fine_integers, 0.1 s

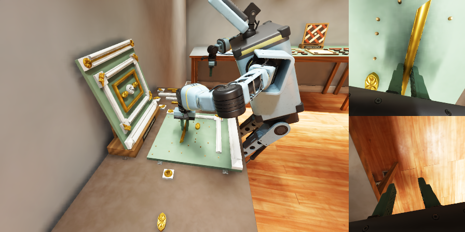R 299 -452 98, 0 0 -100, 3 -100 0, 44. L 413 318 46, 1 0 -100, 100 -1 1, 15. Base. Camera 285 1068 623, 20 -82 -54, -98 -21 -5
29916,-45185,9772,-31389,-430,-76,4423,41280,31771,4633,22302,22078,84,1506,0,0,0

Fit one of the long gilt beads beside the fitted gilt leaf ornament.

29919,-45183,9769,-31388,-431,-76,4423,41332,31784,4076,22165,22126,-3,797,-19,15,0
